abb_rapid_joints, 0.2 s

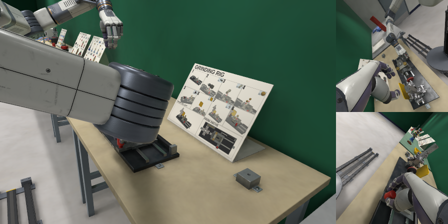R joints 69 4 -99 81 91 -45 -35, 413 170 78, 0 0 -100, -26 97 0, 16, tips 15 31 124, 24 60 125, 6 62 125, -10 40 63, -21 39 57. L joints 23 76 3 90 112 -102 -64, 425 473 350, 1 -1 -100, -26 97 -1, 40, tips 16 -19 124, 24 -74 126, 7 -74 125, -10 -40 66, -21 -39 60. Torso joints 779. Base. Camera 328 -535 466, 32 87 -38, 94 -33 4
T_ROB_R: MoveAbsJ [68.5,4.0,-98.9,80.5,91.1,-44.5,-35.2], vmax, fine, tool0;
T_ROB_R: g_MoveTo 15.7;
T_ROB_R: Set_thumb [15.4,30.7,124.1];
T_ROB_R: Set_index [23.6,60.4,125.4];
T_ROB_R: Set_middle [5.9,62.4,125.2];
T_ROB_R: Set_ring [-9.9,40.1,62.9];
T_ROB_R: Set_little [-20.9,39.5,57.0];
T_ROB_L: MoveAbsJ [23.0,75.7,2.6,89.6,112.4,-101.9,-63.8], vmax, fine, tool0;
T_ROB_L: g_MoveTo 40.4;
T_ROB_L: Set_thumb [15.5,-18.7,124.2];
T_ROB_L: Set_index [23.5,-74.1,125.6];
T_ROB_L: Set_middle [6.7,-74.2,124.9];
T_ROB_L: Set_ring [-9.7,-40.0,66.0];
T_ROB_L: Set_little [-21.0,-38.9,59.5];
Set_torso [779.1];
Set_base [0.0,0.0,0.0];

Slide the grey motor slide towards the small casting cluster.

T_ROB_R: MoveAbsJ [68.4,3.0,-98.9,79.7,90.9,-44.5,-34.8], vmax, fine, tool0;
T_ROB_R: g_MoveTo 0.6;
T_ROB_R: Set_thumb [16.6,47.2,119.3];
T_ROB_R: Set_index [21.9,52.0,122.2];
T_ROB_R: Set_middle [6.3,54.5,122.3];
T_ROB_R: Set_ring [-9.9,40.1,59.9];
T_ROB_R: Set_little [-20.0,39.5,54.7];
T_ROB_L: MoveAbsJ [23.0,75.7,2.5,89.5,112.3,-101.9,-64.0], vmax, fine, tool0;
T_ROB_L: g_MoveTo 40.7;
T_ROB_L: Set_thumb [15.6,-18.7,123.9];
T_ROB_L: Set_index [23.5,-74.0,125.6];
T_ROB_L: Set_middle [6.7,-74.0,124.9];
T_ROB_L: Set_ring [-9.8,-40.1,66.2];
T_ROB_L: Set_little [-20.9,-39.5,58.8];
